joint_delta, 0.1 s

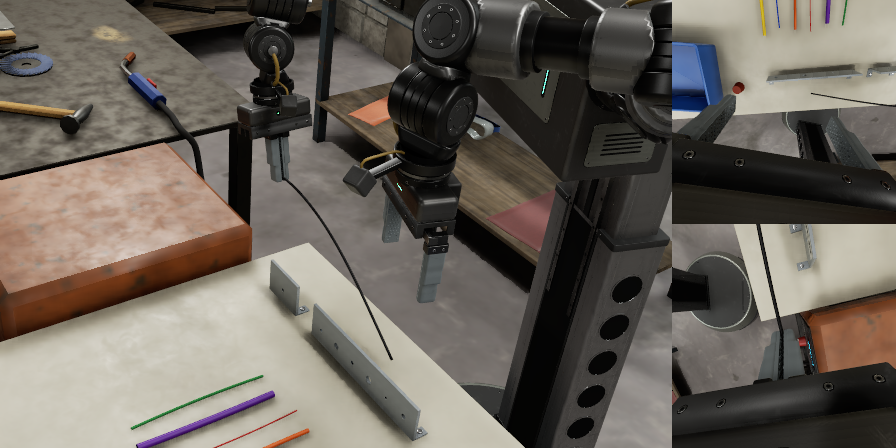R joints 104 16 -111 99 -58 16 -111, 505 -56 1009, -7 23 -97, 96 29 0, 3. L joints 135 48 -128 116 -76 24 151, 457 370 1134, 0 0 -100, 0 -100 0, 110. Torso joints 790. Camera 830 1140 1747, -28 -78 -56, -95 29 8

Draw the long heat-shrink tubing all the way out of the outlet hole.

R476427502478495467544498 L499500500498500500498500
